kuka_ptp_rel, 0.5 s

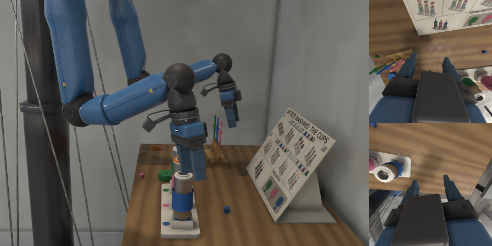R joints 17 0 117 0 -106 -52, 444 -329 233, 19 -6 -98, 55 -82 16, 64. L joints 2 6 107 0 -98 -8, 516 232 216, 25 1 -97, -10 -99 -4, 68. Torso joints 818. Base. Camera 558 -1163 586, -16 95 -27, 98 17 3

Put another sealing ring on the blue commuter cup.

L: PTP_REL {A1 14.38, A2 7.16, A3 -10.39, A4 4.87, A5 7.16, A6 -10.93}
